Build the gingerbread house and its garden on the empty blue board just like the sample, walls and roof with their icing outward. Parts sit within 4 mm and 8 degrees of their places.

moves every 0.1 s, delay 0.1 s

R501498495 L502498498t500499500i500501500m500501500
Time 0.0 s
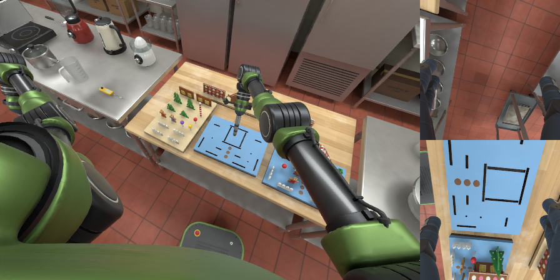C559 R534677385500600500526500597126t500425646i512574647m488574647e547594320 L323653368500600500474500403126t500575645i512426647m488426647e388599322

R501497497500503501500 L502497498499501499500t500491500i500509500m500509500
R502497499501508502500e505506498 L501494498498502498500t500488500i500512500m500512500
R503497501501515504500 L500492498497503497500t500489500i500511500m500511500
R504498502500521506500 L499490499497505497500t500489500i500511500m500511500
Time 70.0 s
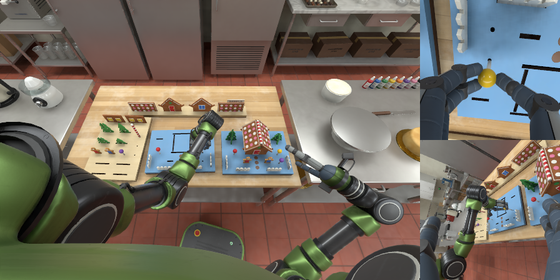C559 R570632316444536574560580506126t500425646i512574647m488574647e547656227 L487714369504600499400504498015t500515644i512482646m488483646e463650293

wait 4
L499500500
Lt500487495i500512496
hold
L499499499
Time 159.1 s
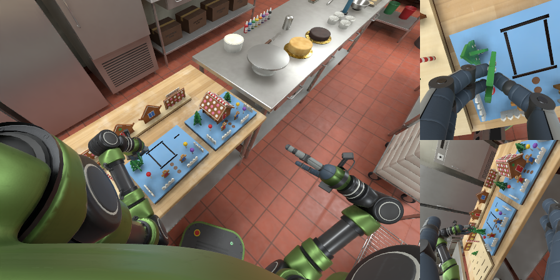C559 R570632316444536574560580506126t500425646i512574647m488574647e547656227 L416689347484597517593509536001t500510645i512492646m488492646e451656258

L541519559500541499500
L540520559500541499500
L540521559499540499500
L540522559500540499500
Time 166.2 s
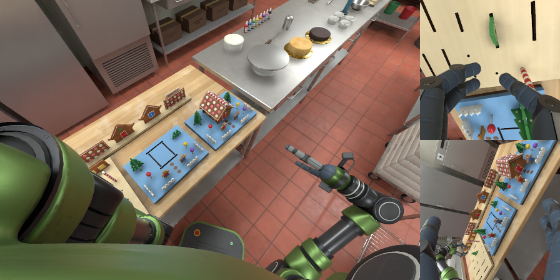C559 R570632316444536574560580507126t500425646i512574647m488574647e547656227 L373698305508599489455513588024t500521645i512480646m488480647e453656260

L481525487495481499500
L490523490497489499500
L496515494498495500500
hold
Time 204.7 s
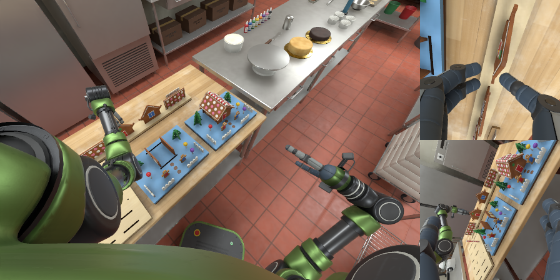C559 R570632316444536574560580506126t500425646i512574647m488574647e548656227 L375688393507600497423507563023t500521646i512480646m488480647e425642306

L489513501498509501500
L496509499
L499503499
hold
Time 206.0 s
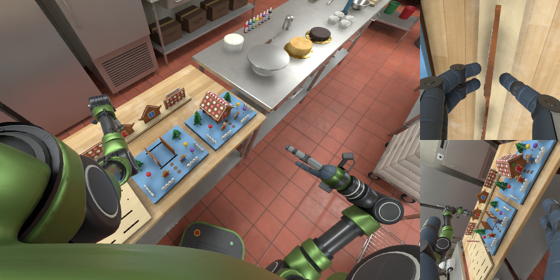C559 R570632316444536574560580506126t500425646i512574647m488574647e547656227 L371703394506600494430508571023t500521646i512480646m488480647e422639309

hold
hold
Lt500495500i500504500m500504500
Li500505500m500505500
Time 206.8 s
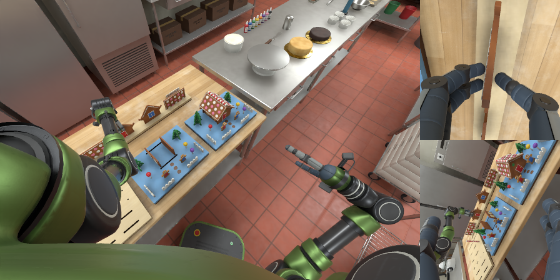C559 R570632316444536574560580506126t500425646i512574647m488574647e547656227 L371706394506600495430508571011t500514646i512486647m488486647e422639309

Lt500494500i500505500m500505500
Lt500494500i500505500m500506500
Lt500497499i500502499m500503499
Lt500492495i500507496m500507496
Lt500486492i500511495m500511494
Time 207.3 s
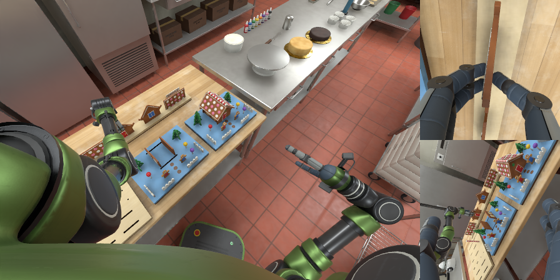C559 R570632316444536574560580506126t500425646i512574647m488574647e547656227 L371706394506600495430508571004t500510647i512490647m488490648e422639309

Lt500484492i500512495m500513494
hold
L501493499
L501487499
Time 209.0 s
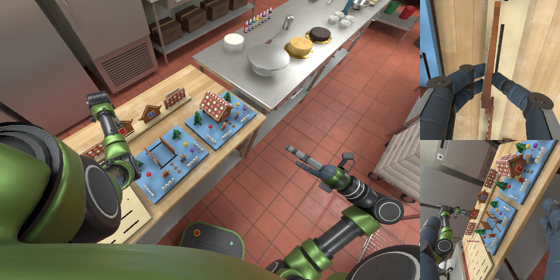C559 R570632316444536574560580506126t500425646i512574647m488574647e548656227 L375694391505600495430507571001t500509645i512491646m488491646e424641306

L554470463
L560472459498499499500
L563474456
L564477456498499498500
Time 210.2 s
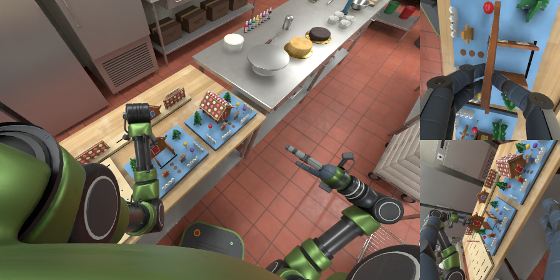C559 R570632316444536574560580506126t500425646i512574647m488574647e547656227 L432678353512598486429518568001t500509645i512491646m488491646e447656272

L530538489504500502500
L520544497506500504500
L511544502507500505500
L503537505506500504500
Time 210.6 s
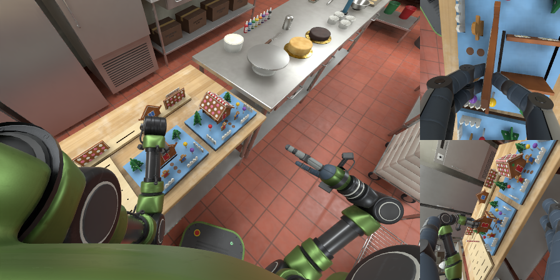C559 R570632316444536574560580506126t500425646i512574647m488574647e547656227 L442691351509599489429514569001t500509645i512490646m488491646e448656262

L499528505
L498517504
hold
Lt500486493i500512494
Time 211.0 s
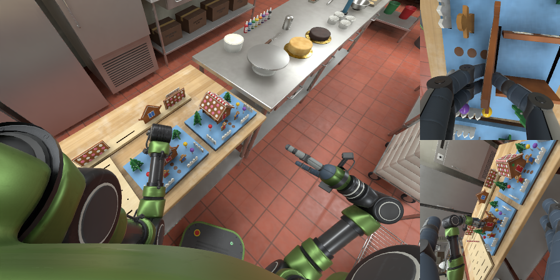C559 R570632316444536574560580506126t500425646i512574647m488574647e547656227 L442700352506600493428509569001t500509645i512490646m488491646e448656259

hold
hold
L498500499
L497501500
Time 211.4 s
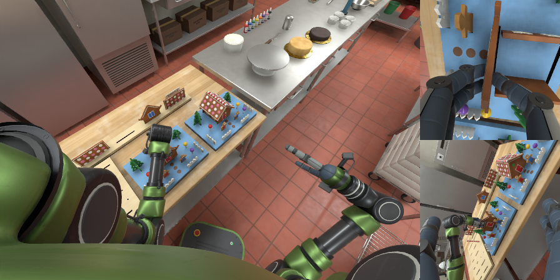C559 R570632316444536574560580507126t500425646i512574647m488574647e547656227 L442700353506600493428509569001t500509645i512491646m488491646e448656259

L497502500
L499502500
L500502499
L500502499
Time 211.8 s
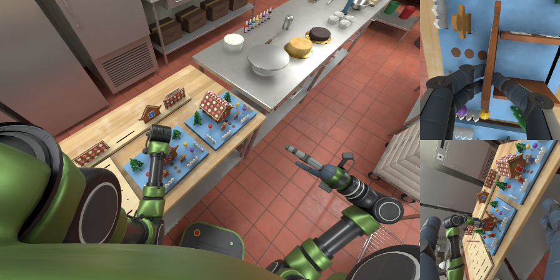C559 R570632316444536574560580506126t500425646i512574647m488574647e547656227 L441701353506600493428509569001t500509645i512491646m488491646e448656259

L500503499
L499504499
hold
hold
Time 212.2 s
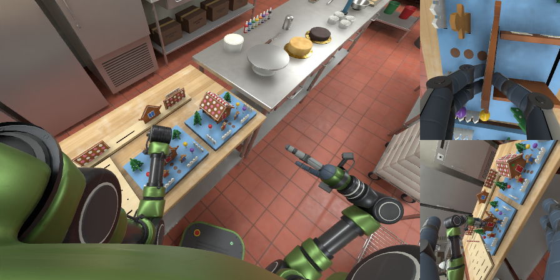C559 R570632316444536574560580506126t500425646i512574647m488574647e547656227 L441702353506600493428509569001t500509645i512491646m488491646e448656259

L500500499
hold
hold
L500504499
L500508499
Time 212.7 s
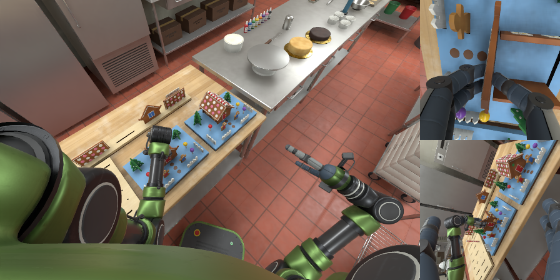C559 R570632316444536574560580506126t500425646i512574647m488574647e547656227 L441703353506600493428509569001t500509645i512491646m488491646e448656259

L500508499
Lt500490495i500509496m500510496
Lt500496499i500503499m500503499
Lt500501500i500499500m500499500
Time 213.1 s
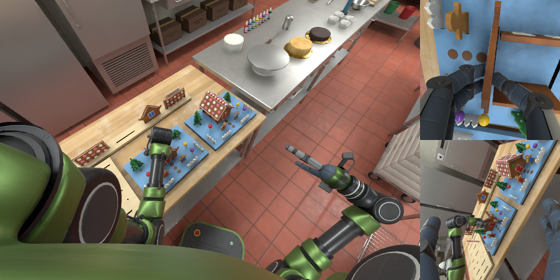C559 R570632316444536574560580506126t500425646i512574647m488574647e547656227 L441705353506600493428509569002t500509645i512491646m488491646e448656258

Lt500502500i500498500m500498500
Lt500503500i500497500m500497500
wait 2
Lt500502500m500499500
Lm500499500
hold
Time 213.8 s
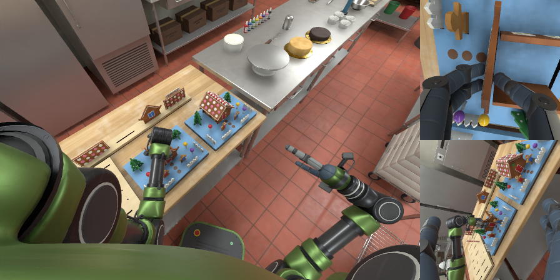C559 R570632316444536574560580506126t500425646i512574647m488574647e547656227 L441705353506600493428509569009t500513645i512487646m488487647e448656258

Lt500501500
Li500499500
hold
hold
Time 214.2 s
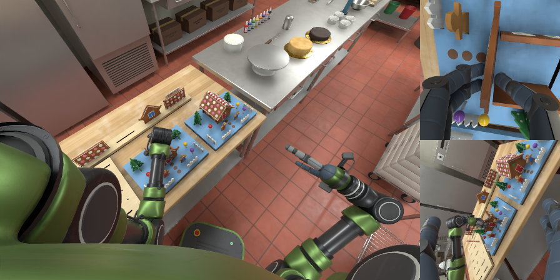C559 R570632316444536574560580506126t500425646i512574647m488574647e547656227 L441705353506600493428509569011t500515645i512487646m488486647e448656258

hold
Lt500506500i500494500m500494500
hold
hold
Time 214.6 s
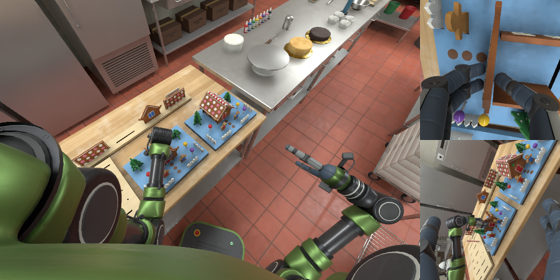C559 R570632316444536574560580506126t500425646i512574647m488574647e547656227 L441705353506600493428509569014t500516645i512485646m488485647e448656258

hold
L499494499
L499484499
L500472500
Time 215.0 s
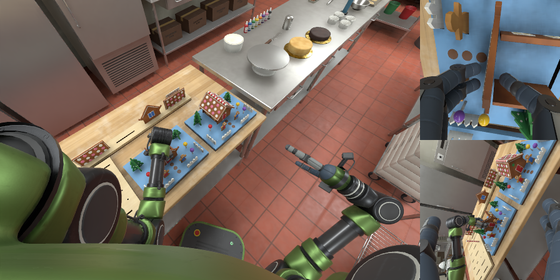C559 R570632316444536574560580506126t500425646i512574647m488574647e547656227 L441705353506600493428509569023t500521645i512480646m488481647e448656258

L501463501500500499500
L500459505500499498500
L497458511500499497500
L492462522502499496500
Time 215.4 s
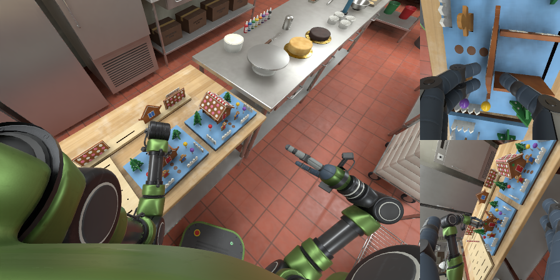C559 R570632316444536574560580507126t500425646i512574647m488574647e547656227 L441694353507600494428509569024t500521645i512480646m488480647e448656261

L485468533503500495500
L477476545505500494500
L469484555507500493500
L464491561508500493500
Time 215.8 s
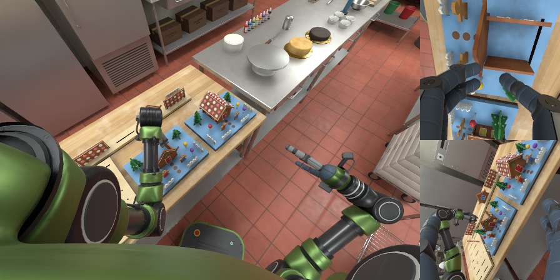C559 R570632316444536574560580506126t500425646i512574647m488574647e547656227 L438683363512599496428511569024t500521645i512480646m488480647e447656272

L462496565509501493500
L462500566509501494500
L462502566509501494500
L462503566509501494500
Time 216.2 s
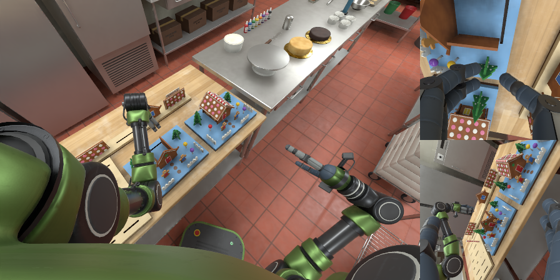C559 R570632316444536574560580506126t500425646i512574647m488574647e547656227 L426681384521598505430511570024t500521645i512480646m488480647e443652289

L462504566510501493500
L463506565510501493500
L465508563510500494500
L470512558509500495500
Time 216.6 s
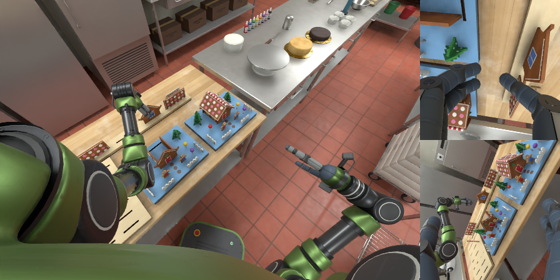C559 R570632316444536574560580506126t500425646i512574647m488574647e547656227 L414683407528595513432510572024t500521645i512480646m488480647e435645305

L478516549507500496500
L487518537506500497500
L496519525
L501515513
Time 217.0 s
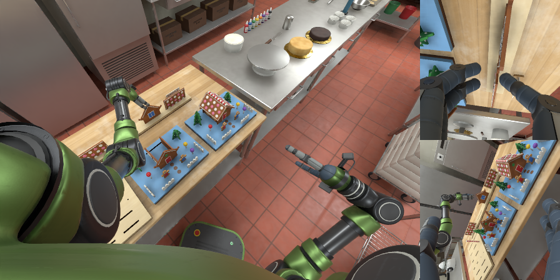C559 R570632316444536574560580506126t500425646i512574647m488574647e547656227 L406688424534592520433509573024t500521645i512480646m488480647e428634318

L503509505
hold
L501500500501500500500
L501499499
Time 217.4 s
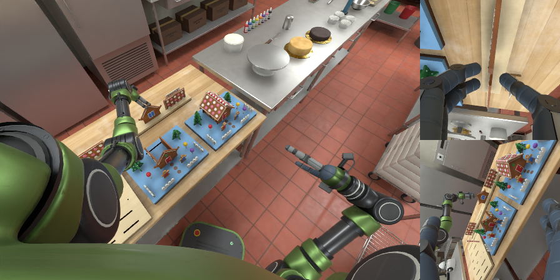C559 R570632316444536574560580506126t500425646i512574647m488574647e547656227 L406692428534591522433507573024t500521645i512480646m488480647e427632321

hold
L501501499
L501508499
L501517499
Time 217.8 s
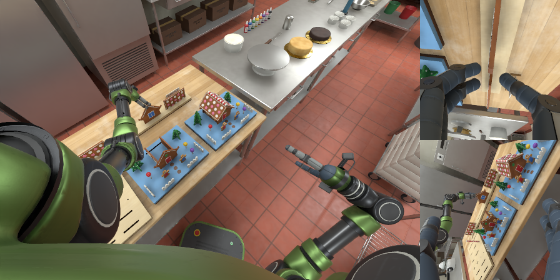C559 R570632316444536574560580506126t500425646i512574647m488574647e547656227 L406692428535591523433507573024t500521645i512480646m488480647e427632321

L501526499
L500531499
L500530499
L500525498
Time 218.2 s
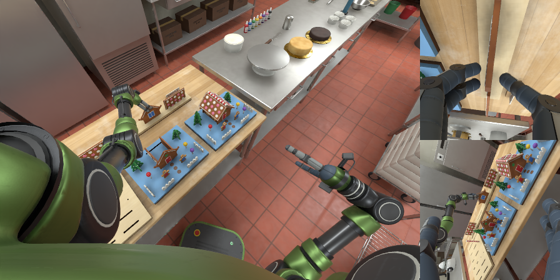C559 R570632316444536574560580506126t500425646i512574647m488574647e547656227 L406701429535591523433507574024t500521645i512480646m488480647e427630323

L501515498
hold
hold
Lt500496500i500504500m500505500
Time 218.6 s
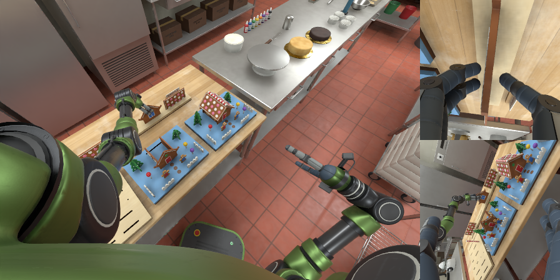C559 R570632316444536574560580506126t500425646i512574647m488574647e547656227 L406706428535591523433507574024t500521645i512480646m488480647e426628324

Lt500495500
Lt500495500i500504500m500505500
Lt500495500i500504500m500506500
L500499499t500495500i500504500m500506500
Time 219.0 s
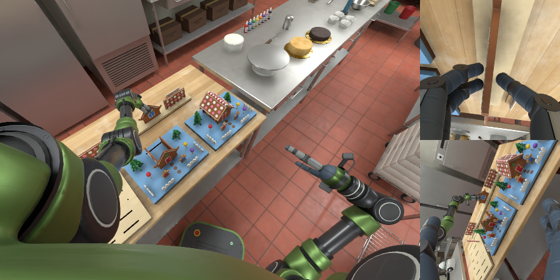C559 R570632316444536574560580506126t500425646i512574647m488574647e547656227 L406706428535591523433507573014t500516645i512484646m488485647e426628325

Lt500495500i500504500m500506500
Lt500495500i500505500m500506500
Lt500497500i500505500m500503500
Lt500501500i500505500m500501499
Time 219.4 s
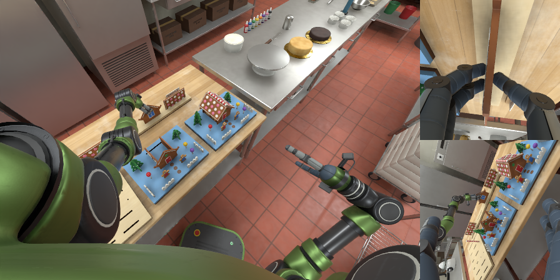C559 R570632316444536574560580506126t500425646i512574647m488574647e547656227 L406706428535591523433507573005t500511646i512489647m488490648e426628325

Lt500498499i500501500m500503499
Lt500491496i500504498m500508497
Lt500485493i500507496m500511495
L501498499t500482492i500511495m500514494
L501493499t500484492
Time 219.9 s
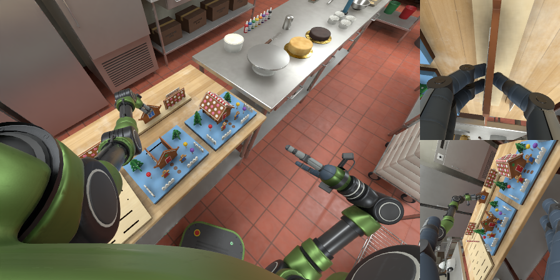C559 R570632316444536574560580506126t500425646i512574647m488574647e547656227 L406707428535591523433507573002t500510645i512491646m488491647e426628325

L501487499i500511495m500514494
L501482498t500485493
L500479498
L500483498
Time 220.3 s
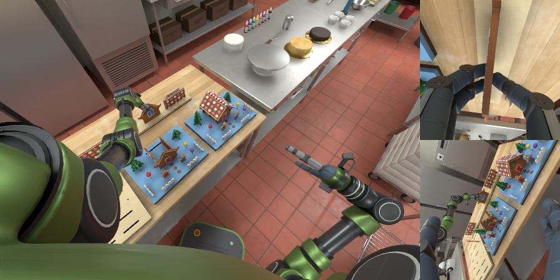C559 R570632316444536574560580506126t500425646i512574647m488574647e547656227 L406703428535591523433507574001t500509645i512491646m488491647e426629324

hold
hold
hold
hold
L497488495500497500500
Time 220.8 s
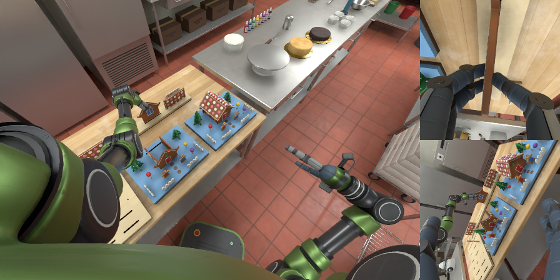C559 R570632316444536574560580506126t500425646i512574647m488574647e547656227 L406700428535591523433507573001t500509645i512491646m488491647e427630322

L492478489500493500500
L482472476500486500500
L473470464500478500500
L463472451500470499500
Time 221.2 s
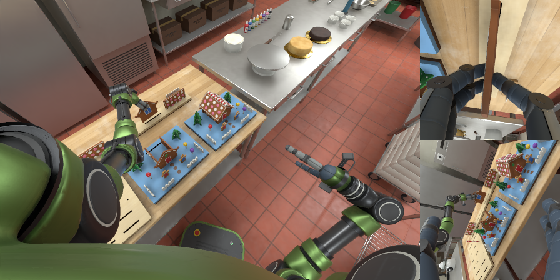C559 R570632315444536574560580506126t500425646i512574647m488574647e547656226 L403695425533591525428507569001t500509645i512491646m488491647e427634318

L456474443500464500500
L452477437500461500500
L451479435500459500500
L450481434500458500500
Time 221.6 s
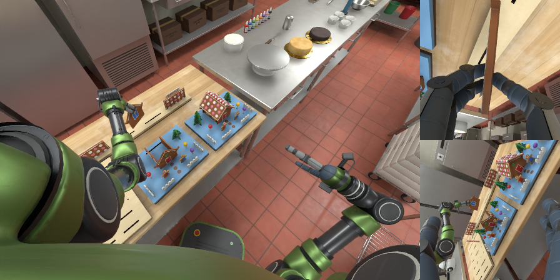C559 R570632316444536574560580507126t500425646i512574647m488574647e547656227 L390687409522591535408507538001t500509645i512491646m488491647e429644304

L451482434500458500500
L450483434500458500500
L450484435500458500500
L451486436500458501500
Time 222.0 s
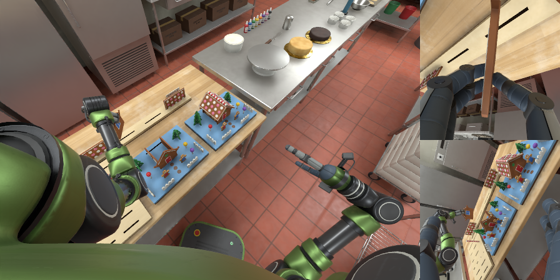C559 R570632316444536574560580506126t500425646i512574647m488574647e547656227 L373681388504591542401508492001t500509645i512491646m488492647e430649293

L452488436499459501500
L452490437499459501500
L451493437499459502500
L451496437499459502500
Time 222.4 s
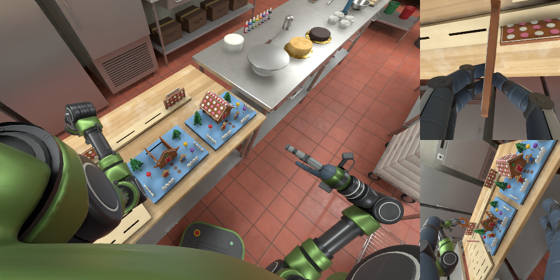C559 R570632316444536574560580507126t500425646i512574647m488574647e547656227 L356677368484591539415507448001t500509645i512491646m488492647e429650288

L450500437499459503500
L451505438499459502500
L452511441500460501500
L453518445500462500500
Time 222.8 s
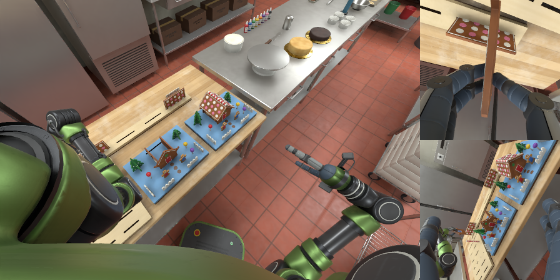C559 R570632316444536574560580507126t500425646i512574647m488574647e547656227 L340677347466590527448506415001t500509645i512491646m488492647e425650287

L456524449500465499500
L462525456501469498500
L470523465501475498500
L481515477501484499500
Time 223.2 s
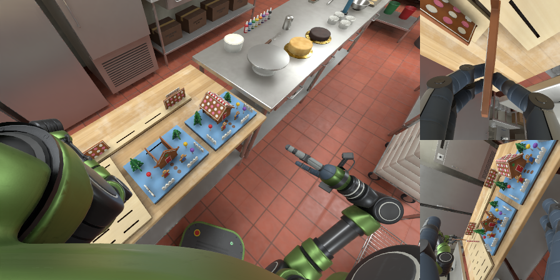C559 R570632316444536574560580507126t500425646i512574647m488574647e548656227 L325684330459590512486506401001t500509645i512491646m488492647e416647288

hold
L498501494500497500500
L500499498
hold
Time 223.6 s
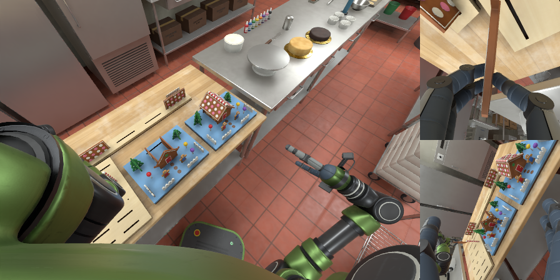C559 R570632316444536574560580506126t500425646i512574647m488574647e548656227 L320688324459591507500507400001t500509645i512491646m488492647e413645288

hold
hold
B501499500
B504497501
